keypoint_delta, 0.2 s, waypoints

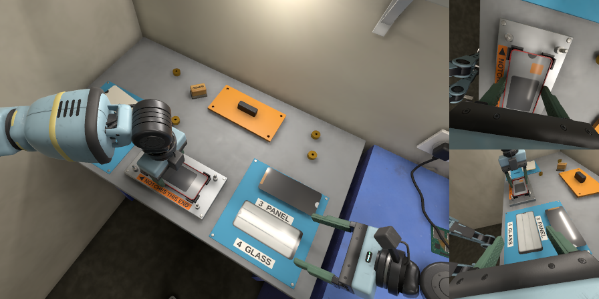R 193 518 67, -71 57 40, 50 1 87, 88. L -112 592 245, 1 100 1, 51 -1 86, 72. Base. Camera 624, 4 89 46, 100 -4 0

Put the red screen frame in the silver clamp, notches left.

R499499499501501502502500501 L499505501505500508497500489 B500500500
